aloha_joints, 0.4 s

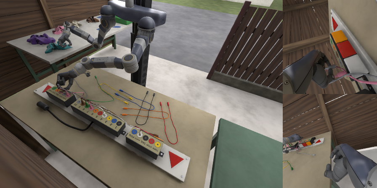R joints 78 40 -22 78 83 -106 -3, 400 -430 921, 7 82 -57, 100 -9 0, 11, tips 18 28 107, 18 66 108, 6 44 74, -9 40 66, -21 39 59. L joints 18 76 -98 74 7 -49 13, 702 50 894, 76 46 -46, -52 85 0, 2, tips 18 -34 106, 18 -57 108, 6 -45 63, -10 -43 56, -22 -42 51. Torso joints 506. Base. Camera 861 804 1482, -57 -43 -70, -65 76 6
[0.308, 1.331, -1.709, 1.294, 0.125, -0.849, 0.235, 0.02, 0.018, -0.034, 0.106, 0.018, -0.057, 0.108, 0.006, -0.045, 0.063, -0.010, -0.043, 0.056, -0.022, -0.042, 0.051, 1.363, 0.696, -0.385, 1.363, 1.444, -1.857, -0.046, 0.12, 0.018, 0.028, 0.107, 0.018, 0.066, 0.108, 0.006, 0.044, 0.074, -0.009, 0.040, 0.066, -0.021, 0.039, 0.059, 0.506, 0.000, 0.000, 0.000]

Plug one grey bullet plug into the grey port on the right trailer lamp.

[0.326, 1.234, -1.697, 1.296, -0.142, -0.836, 0.387, 0.01, 0.018, -0.040, 0.103, 0.019, -0.051, 0.105, 0.006, -0.044, 0.063, -0.010, -0.042, 0.056, -0.021, -0.042, 0.051, 1.362, 0.696, -0.385, 1.364, 1.444, -1.857, -0.046, 0.12, 0.018, 0.028, 0.107, 0.018, 0.066, 0.108, 0.006, 0.043, 0.074, -0.010, 0.040, 0.066, -0.021, 0.039, 0.059, 0.506, 0.000, 0.000, 0.000]
